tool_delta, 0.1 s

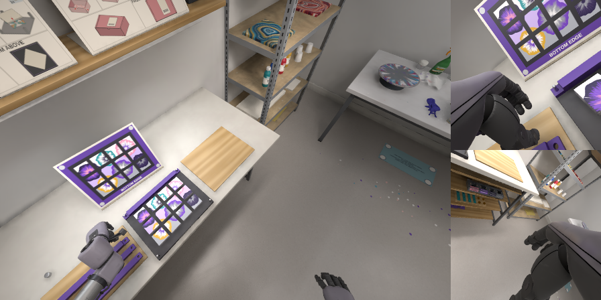R 323 774 -83, 16 99 -3, 3 3 100, 96, tips 15 -12 123, 26 105 124, 5 106 125, -16 106 122, -40 102 103. L -479 871 126, -1 100 0, 75 1 -66, 33, tips 15 -23 124, 23 -72 126, 5 -71 125, -11 -40 65, -27 -38 59. Base. Camera 956, 0 85 53, 100 0 0

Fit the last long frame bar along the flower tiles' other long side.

R500500500500500500500t500500500r500500500 L435515500499500500501t500500500i500500500m500500500r500500500l500500499 B500500500
